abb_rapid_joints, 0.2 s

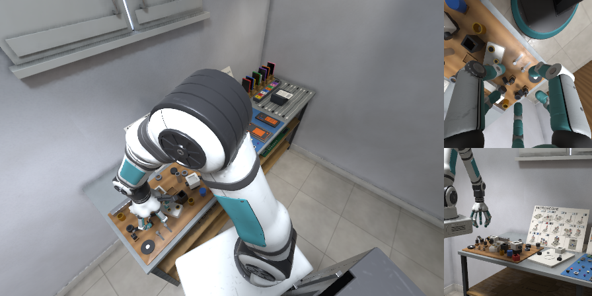R joints -37 17 128 0 35 -63, 383 245 193, 0 -1 -100, -18 98 -1, 75, tips 0 -49 147, 41 -13 147, 26 35 147, -26 35 147, -41 -13 147. Torso joints 721. Base. Camera 10 151 904, 58 -32 -75, -48 -88 0
MoveAbsJ [-37.2,17.0,128.0,-0.4,35.1,-62.9], vmax, fine, tool0;
g_MoveTo 74.7;
Set_thumb [0.0,-48.8,147.1];
Set_index [41.2,-13.4,147.1];
Set_middle [25.5,35.2,147.1];
Set_ring [-25.6,35.5,147.1];
Set_little [-41.2,-13.4,147.1];
Set_torso [720.7];
Set_base [0.0,0.0,0.0];

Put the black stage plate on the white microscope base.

MoveAbsJ [-41.4,20.2,126.9,0.4,32.6,-56.2], vmax, fine, tool0;
g_MoveTo 69.1;
Set_thumb [0.0,-42.8,147.1];
Set_index [39.4,-13.3,147.1];
Set_middle [24.5,34.1,147.1];
Set_ring [-24.5,34.1,147.1];
Set_little [-39.4,-13.3,147.1];
Set_base [-0.2,0.2,0.0];
